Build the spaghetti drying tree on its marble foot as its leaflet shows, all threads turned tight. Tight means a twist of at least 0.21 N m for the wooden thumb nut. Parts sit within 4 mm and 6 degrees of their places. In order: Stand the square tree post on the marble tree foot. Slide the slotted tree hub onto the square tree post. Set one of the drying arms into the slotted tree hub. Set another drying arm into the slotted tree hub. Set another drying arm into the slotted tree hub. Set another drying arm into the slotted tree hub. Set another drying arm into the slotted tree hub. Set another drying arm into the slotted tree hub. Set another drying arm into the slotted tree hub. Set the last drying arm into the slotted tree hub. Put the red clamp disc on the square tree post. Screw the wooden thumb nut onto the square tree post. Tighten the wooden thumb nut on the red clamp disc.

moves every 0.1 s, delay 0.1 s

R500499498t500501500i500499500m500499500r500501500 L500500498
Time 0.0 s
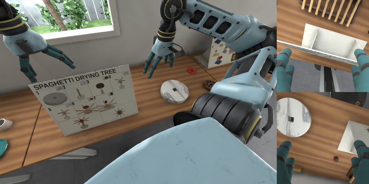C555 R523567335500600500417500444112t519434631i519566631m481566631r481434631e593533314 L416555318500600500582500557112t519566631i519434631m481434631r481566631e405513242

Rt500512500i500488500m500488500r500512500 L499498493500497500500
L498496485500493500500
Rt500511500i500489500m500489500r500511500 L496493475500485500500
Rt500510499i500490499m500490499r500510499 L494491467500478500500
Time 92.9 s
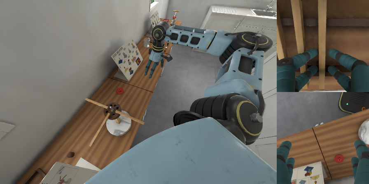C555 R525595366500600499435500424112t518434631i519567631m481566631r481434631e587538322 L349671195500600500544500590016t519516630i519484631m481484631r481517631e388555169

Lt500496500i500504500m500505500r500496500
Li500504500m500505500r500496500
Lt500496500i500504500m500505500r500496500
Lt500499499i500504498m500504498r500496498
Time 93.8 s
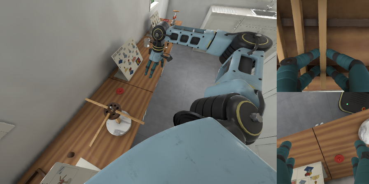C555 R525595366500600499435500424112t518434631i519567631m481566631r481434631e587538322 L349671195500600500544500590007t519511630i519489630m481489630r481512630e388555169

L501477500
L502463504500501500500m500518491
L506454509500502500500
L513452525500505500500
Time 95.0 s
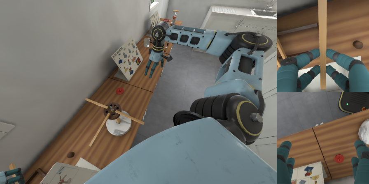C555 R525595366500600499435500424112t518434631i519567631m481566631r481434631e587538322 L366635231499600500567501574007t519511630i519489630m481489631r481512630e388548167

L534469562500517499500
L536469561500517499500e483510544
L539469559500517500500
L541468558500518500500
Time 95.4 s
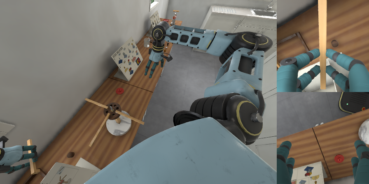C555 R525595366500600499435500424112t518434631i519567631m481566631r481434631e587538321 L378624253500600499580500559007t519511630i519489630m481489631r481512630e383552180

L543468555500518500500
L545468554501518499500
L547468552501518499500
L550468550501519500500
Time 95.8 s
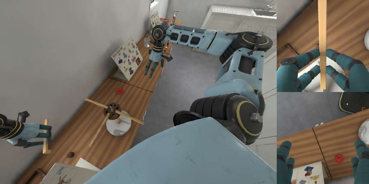C555 R525595366500600499435500424112t518434631i519567631m481566631r481434631e587538321 L392613272500600499591500541007t519511630i519489630m481489631r481512630e380553199

L551468548500519500500e506494562
L554469545500519500500e511492562
L555469543500518500500e516488562
L557469541501518499500
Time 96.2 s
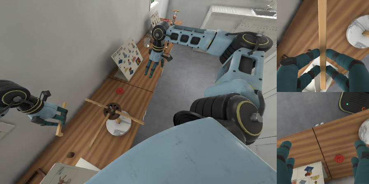C555 R525595366500600499435500424112t518434631i519567631m481566631r481434631e587538321 L410603289499600499598501519007t519511630i519489630m481489631r481512630e383551221

L558468539501517499500
L560469537501517499500
L561470535501517500500
L563474535501517500500
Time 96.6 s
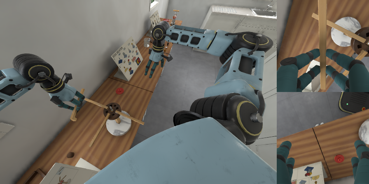C555 R525595365500600499435500424112t518434631i519567631m481566631r481434631e587538321 L430592303500600499600500498007t519511630i519489630m481489631r481512630e393546240

L564478535501516500500
L565485535501515499500
L564495535501514499500
L560512533501513500500
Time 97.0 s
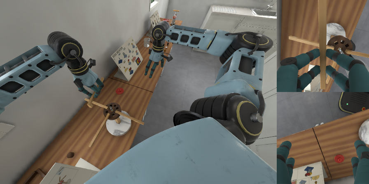C555 R525595365500600499435500424112t518434631i519567631m481566631r481434631e587538321 L452585316500600499598500479007t519511630i519489630m481489631r481512630e410542257

L553530529502512500500
L538544520502511500500
L522550512502509499500
L509546505502506499500
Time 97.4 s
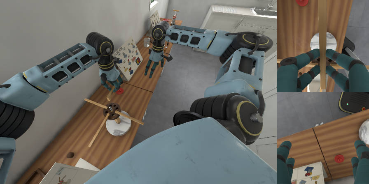C555 R524595365500600499435500424112t518434631i519567631m481566631r481434631e586538321 L469595325499600498594500466007t519511630i519489630m481489631r481512630e424546264

L502538501
L499524499
L499512498
hold
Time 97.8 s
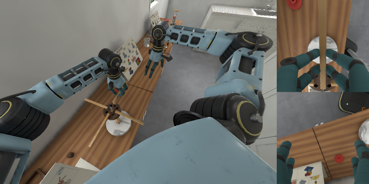C555 R525595365500600499435500424112t518434631i519567631m481566631r481434631e587538321 L471607327500600500592500462007t519511630i519489630m481489631r481512630e426551264

hold
hold
hold
L499499498500501500500
L499500497
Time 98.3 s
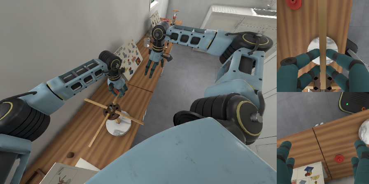C555 R525595365500600499435500424112t518434631i519567631m481566631r481434631e587538321 L471607327500600500592500462007t519511630i519489630m481489631r481512630e425551264

L498500496501501499500
L497500494502501499500
L496500493
L497501494502500499500
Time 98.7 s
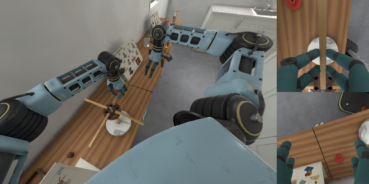C555 R525595365500600499435499424112t518434631i519567631m481566631r481434631e587538321 L470608325501600501592500461007t519511630i519489630m481489631r481512630e423551263

L498504496501500499500
L499505498
L499506499
L500505499
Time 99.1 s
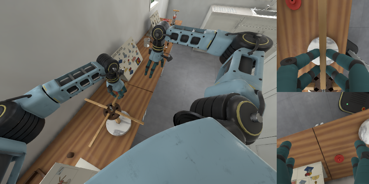C555 R525595365500600499435500424112t518434631i519567631m481566631r481434631e587538321 L470609325501600502592500461007t519511630i519489630m481489631r481512630e422552263

L500506498
L500506498
L500506498
L500506499
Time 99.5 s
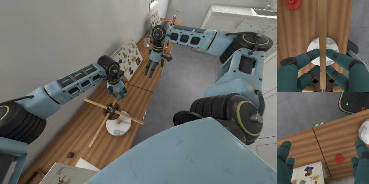C555 R525595365500600499435500424112t518434631i519567631m481566631r481434631e587538321 L470612325501600502592500461007t519511630i519489630m481489631r481512630e422553263

L500506498
L499506498
L499505498
L499504499
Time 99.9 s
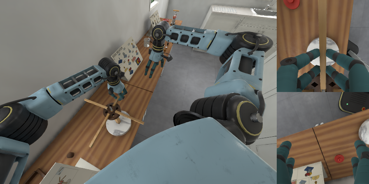C555 R525595365500600499435500424112t518434631i519567631m481566631r481434631e587538321 L470614325501600502592499461007t519511630i519489630m481489631r481512630e422554263

hold
hold
L500500498
hold
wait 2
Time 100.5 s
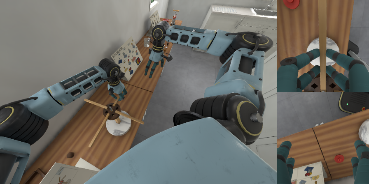C555 R525595365500600499435500424112t518434631i519567631m481566631r481434631e587538321 L470615325501600502592500461007t519511630i519489630m481489630r481512630e422555263

Lt500493498i500513495m500514494r500486494
Lt500498499i500504498m500505498r500495498
Lt500501500i500499500m500499500r500501500
Lt500503500i500497500m500497500r500503500
Lt500503500i500497500m500497500r500503500
hold
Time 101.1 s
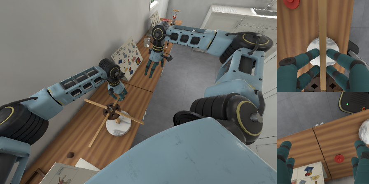C555 R525595365500600499435500424112t518434631i519567631m481566631r481434631e587538321 L470615325501600502592500461012t519514630i519486631m481487631r481515631e422555263

Li500498500m500497500
Lt500501500i500498500m500497500r500502500
Lt500502500i500498500m500497500
hold
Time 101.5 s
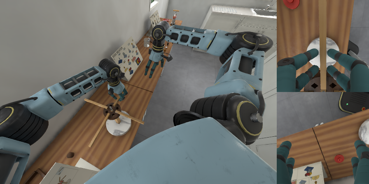C555 R525595365500600499435500424112t518434631i519567631m481566631r481434631e587538321 L470615325501600502592500461016t519516630i519484631m481484631r481517631e422555263

L500497498t500502500i500498500
L500489498t500501500m500499500r500501500
L499478498t500501501
L493467494500498500500
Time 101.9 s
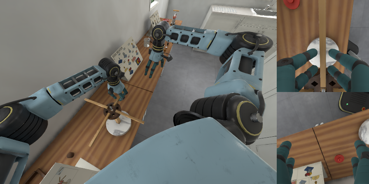C555 R525595365500600499435499424112t518434631i519567631m481566631r481434631e587538321 L470612325501600502592500461020t519518630i519482631m481482631r481518631e422553263

L484461489500495500500
L467467480500492500500
L451479471500490500500
L440493464499488500500
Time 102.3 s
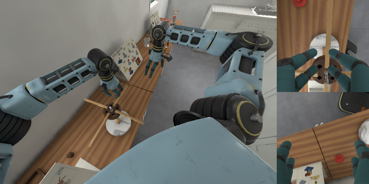C555 R524595365500600499435499424112t518434631i519567631m481566631r481434631e586538321 L460601320501600503595500468020t519518631i519482631m481482631r481518631e411549258

L436504461499487500500
L435512461498486500500
L436517461498485500500
L437520462498484500500
